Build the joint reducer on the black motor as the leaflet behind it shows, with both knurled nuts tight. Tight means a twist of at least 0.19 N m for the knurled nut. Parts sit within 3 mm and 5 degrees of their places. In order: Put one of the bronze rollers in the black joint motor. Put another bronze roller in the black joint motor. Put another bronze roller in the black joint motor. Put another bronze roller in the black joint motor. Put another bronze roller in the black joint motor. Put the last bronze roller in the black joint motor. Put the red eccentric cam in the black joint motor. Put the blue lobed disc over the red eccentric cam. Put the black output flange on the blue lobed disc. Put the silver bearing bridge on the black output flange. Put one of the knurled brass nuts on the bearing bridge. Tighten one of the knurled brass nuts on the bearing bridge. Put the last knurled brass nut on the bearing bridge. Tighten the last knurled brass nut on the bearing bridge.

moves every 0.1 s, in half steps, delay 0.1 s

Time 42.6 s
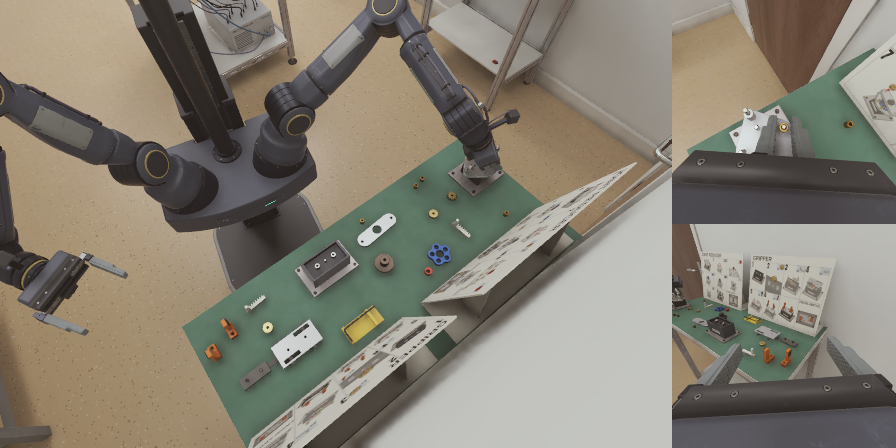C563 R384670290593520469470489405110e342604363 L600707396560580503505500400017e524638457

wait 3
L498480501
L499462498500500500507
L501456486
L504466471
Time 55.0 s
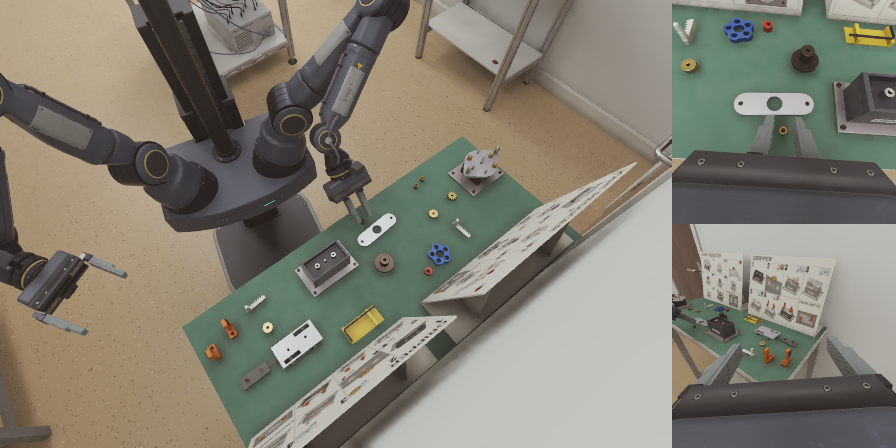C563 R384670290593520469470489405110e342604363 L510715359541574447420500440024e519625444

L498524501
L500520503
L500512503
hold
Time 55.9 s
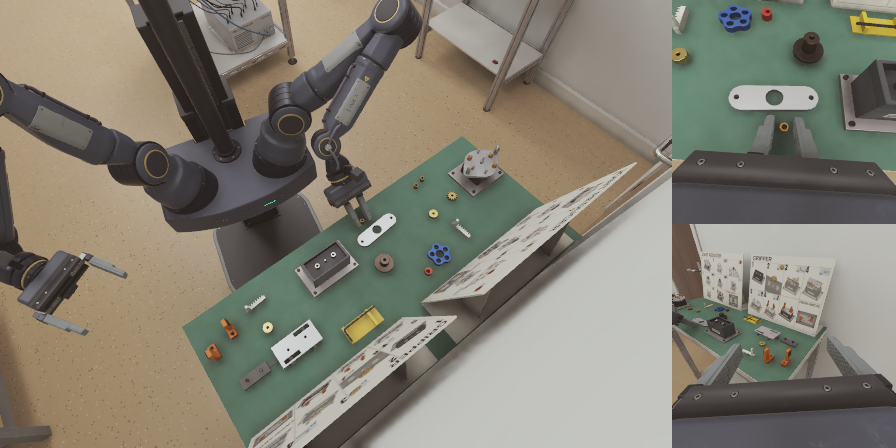C563 R384670290593520469470489405110e342604363 L510720359541574447420500440017e527632440

hold
hold
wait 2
L500482503
L503466503
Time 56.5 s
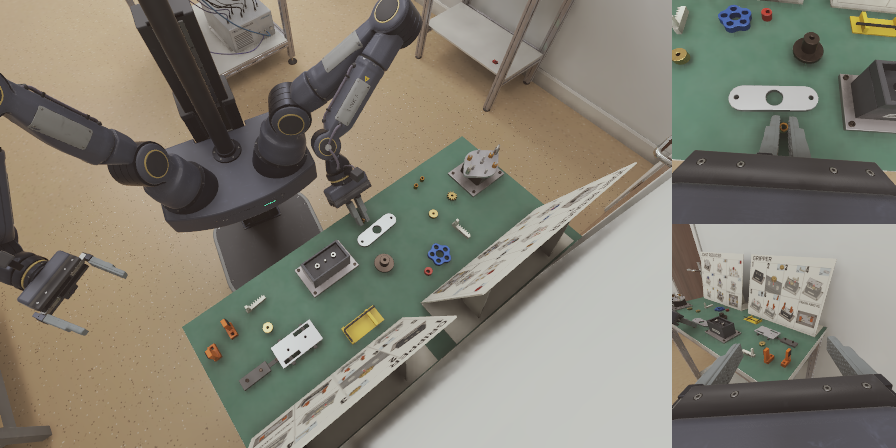C563 R384670290593520469470489405110e342604363 L510720359540574447420500440010e527632440

L516458507500498500500
L534460513500496500500
L560464523500488500500e422454553
L576468531500480500500e441476551
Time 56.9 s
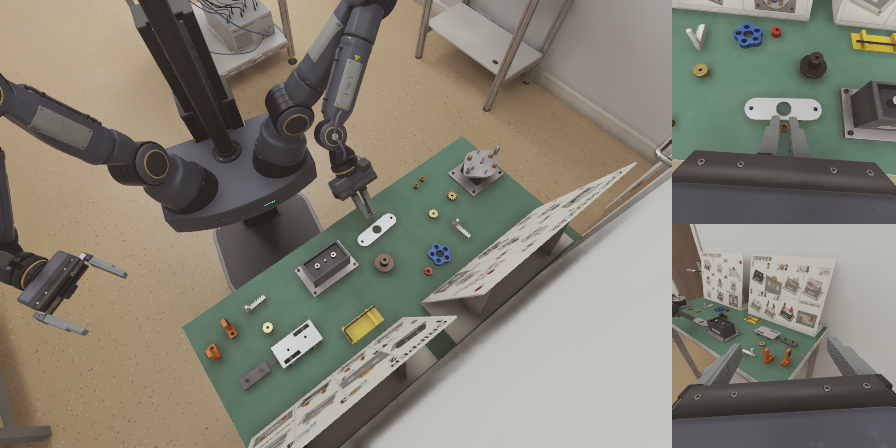C563 R384670290593520469471489405110e342604363 L515712361542574448422500438010e513620447

L591468536498478501500e456492551
L598470539500478500500e468500546
L600470540499478498500e489518547
L598472539499476498500e505530545
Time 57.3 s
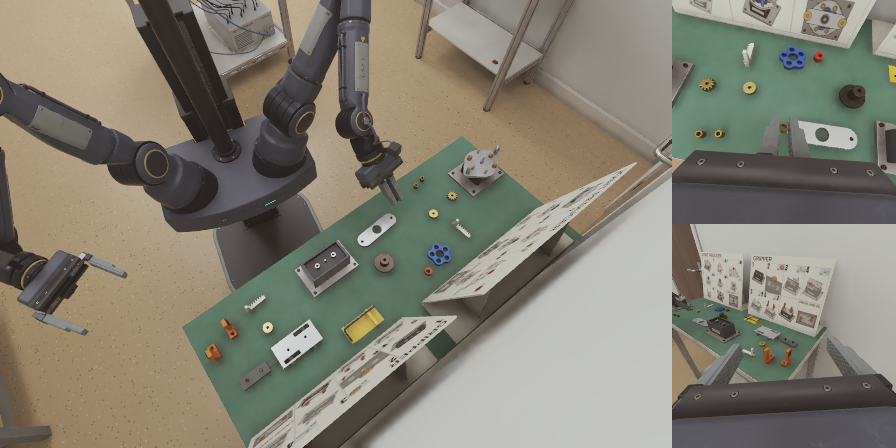C563 R384670290593520469471489405110e342604363 L534706368549575455432500427010e503617457

L601470542500476500500e504524533
L597472540502478499500
L600470540502478499500
L600472540500478500500
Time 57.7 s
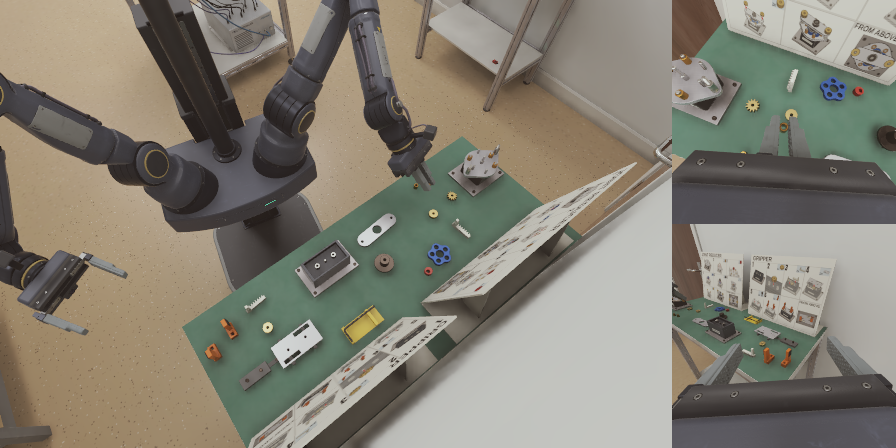C563 R384670290593520469471489405110e342604363 L554700375556574463445500417010e503622464

L597474540500476500500
L598476541499474498500
L596482538500472497500
L594492540502472499500
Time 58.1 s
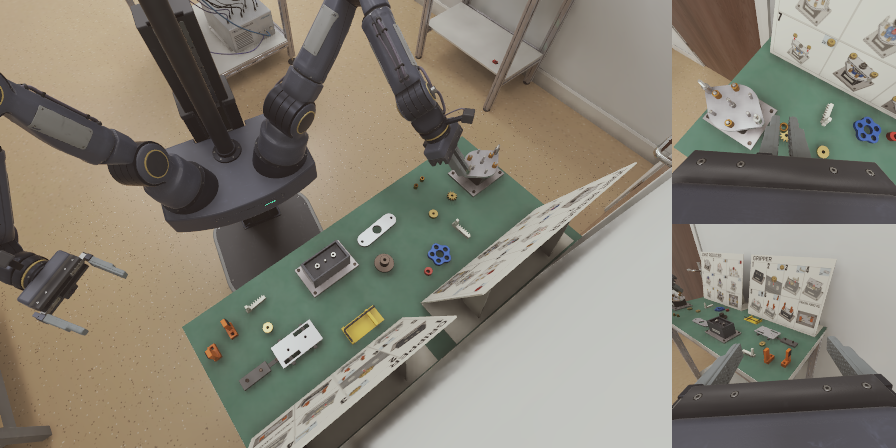C563 R384670290593520469470489405110e342604363 L575695383561575473460499408010e505622464

L583506533502480499500
L565520527
L542526517
L520526509
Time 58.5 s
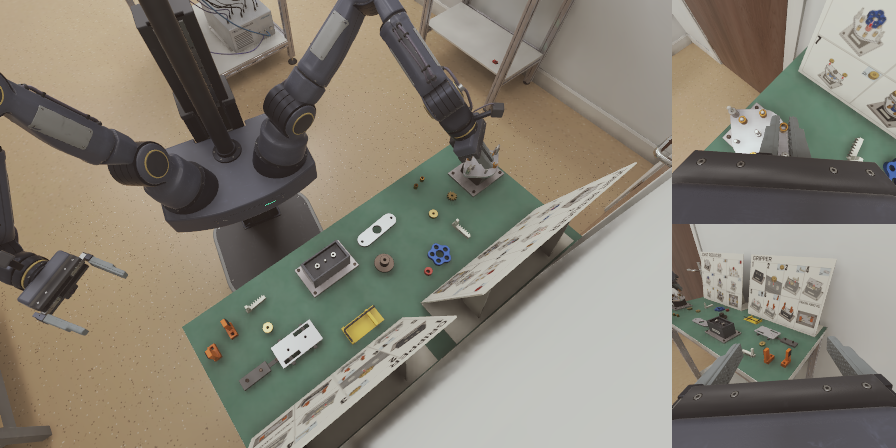C563 R384670290593520469471489405110e342604363 L591698389564575481471500404010e512626461

L507518505
hold
hold
hold
hold
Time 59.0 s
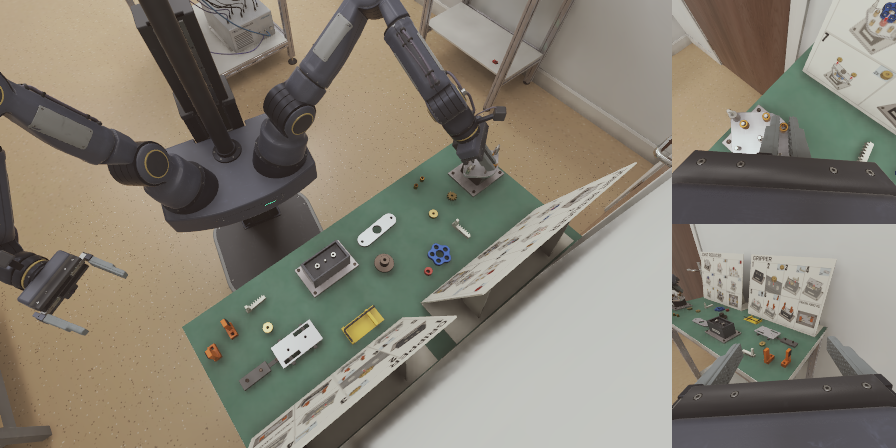C563 R384670290593520469470489405110e342604363 L593701390564574481471500404010e514629462

hold
hold
L497498500
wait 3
L498504501
L498512501
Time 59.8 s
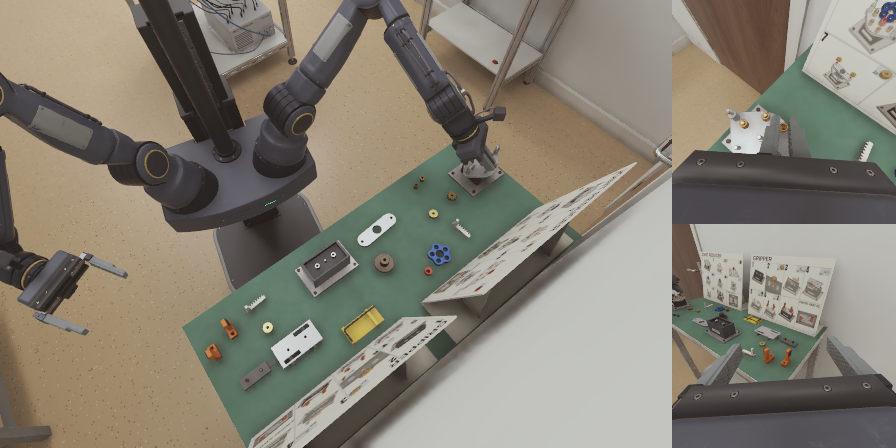C563 R384670290593520469470489405110e342604363 L593701390564574481471500404010e514629462

L500518500
L500518500
L498518501
L498516501
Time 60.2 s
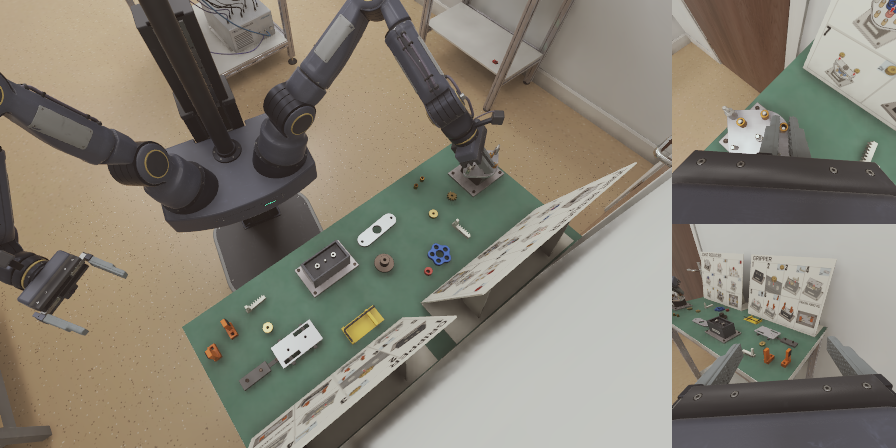C563 R384670290593520469470489405110e342604363 L593704390564574481471500404010e516631462

L498510501
hold
hold
L498498501498500501510
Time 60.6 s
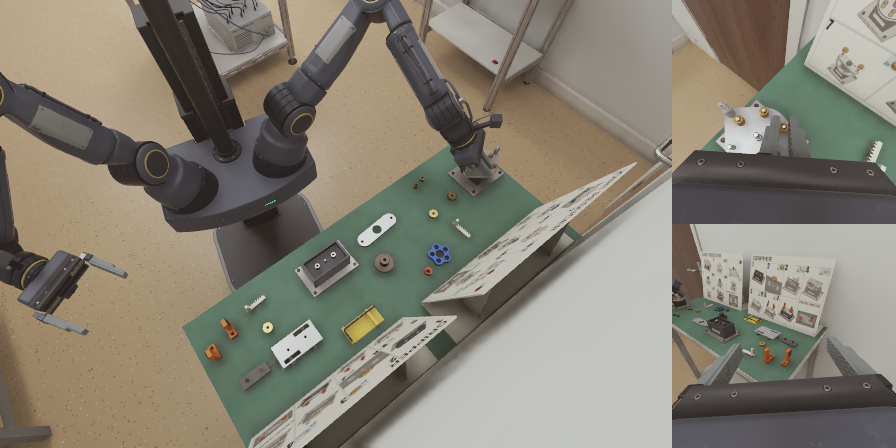C563 R384670290593520469470489405110e342604363 L593707390564574481471500404010e517631461

L498498501498500501507
hold
hold
hold
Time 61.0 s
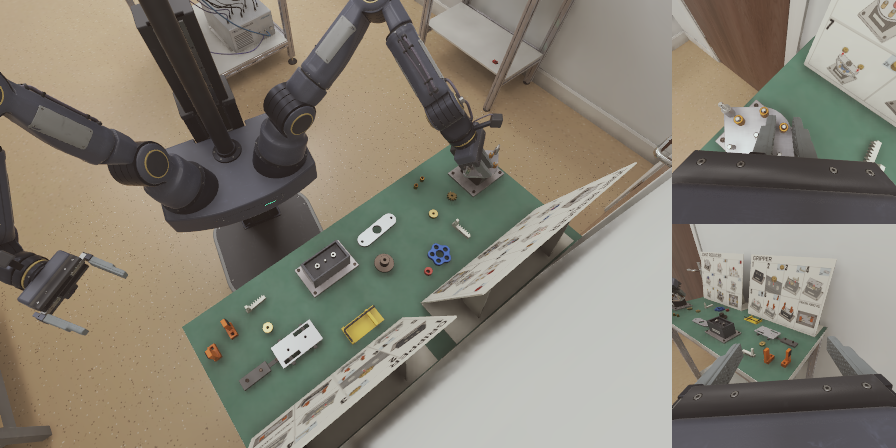C563 R384670290593520469470489405110e342604363 L593706390564575480471500404019e517632462

hold
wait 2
L498480501
L496460501e483482501
L486444501e470470501
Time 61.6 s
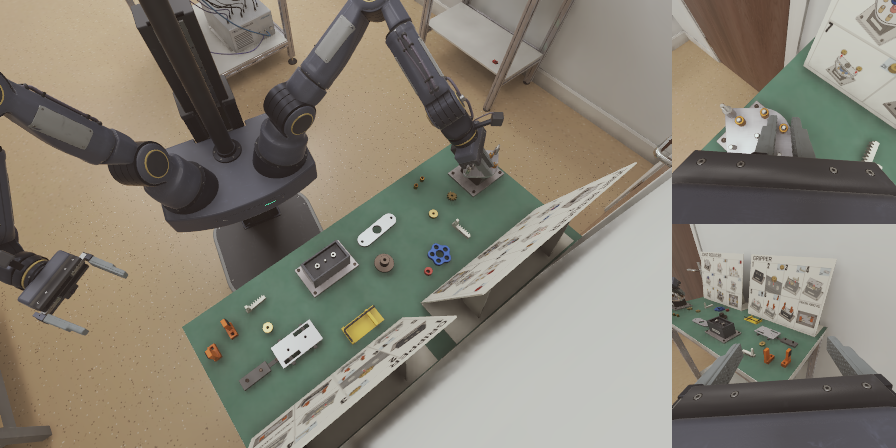C563 R384670290593520469470489405110e342604363 L593704390564575480471500404017e516631462

L471442503e459462500
L447458504e445452499
L424484508500502497500e438450499
L409512509e438456499
